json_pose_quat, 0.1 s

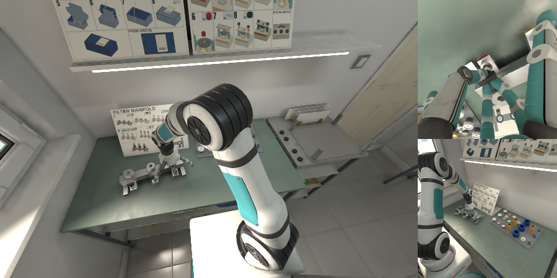R 466 290 100, 0 0 -100, 97 25 0, 9, tips 0 -12 147, 102 -33 139, 8 10 147, -7 9 147, -98 -32 140. Base. Camera 19 175 817, 65 -12 -75, -18 -98 0
{"arm": {"position": [0.466, 0.290, 0.100], "rotation": [0.001, -0.612, -0.791, 0.001], "gripper": 0.009, "thumb": [0.000, -0.012, 0.147], "index": [0.102, -0.033, 0.139], "middle": [0.008, 0.010, 0.147], "ring": [-0.007, 0.009, 0.147], "little": [-0.098, -0.032, 0.140]}, "base": [0.000, 0.000, 0.000]}

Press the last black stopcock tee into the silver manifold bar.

{"arm": {"position": [0.466, 0.290, 0.090], "rotation": [0.001, -0.612, -0.791, 0.000], "gripper": 0.000, "thumb": [0.000, -0.007, 0.144], "index": [0.104, -0.034, 0.138], "middle": [0.006, 0.006, 0.145], "ring": [-0.004, 0.005, 0.144]}}
